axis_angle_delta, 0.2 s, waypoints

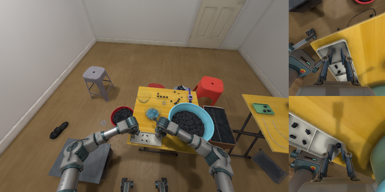R 526 -113 32, 0 0 -100, 46 -89 0, 24. L 534 76 22, 0 0 -100, 86 -52 0, 24. Base. Head 0 52. Camera 256 0 867, 62 0 -79, 0 -100 0

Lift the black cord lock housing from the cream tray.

right position: -0.3 0.6 -0.1; rotation: -0.08 0.04 1.00 0.1
left position: -0.3 -0.1 0.0
